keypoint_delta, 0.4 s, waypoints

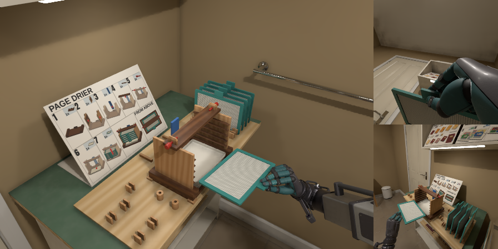R 248 608 561, -99 -2 -11, 3 -100 -8, 1, tips 16 39 123, 23 56 121, 8 53 123, -8 29 64, -17 31 56. Base. Camera 695, 1 57 82, 100 -2 0

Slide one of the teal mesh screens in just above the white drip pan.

R481500513501497500500506501t498524489i499491497m497486492r500500499l501500502 B500500500
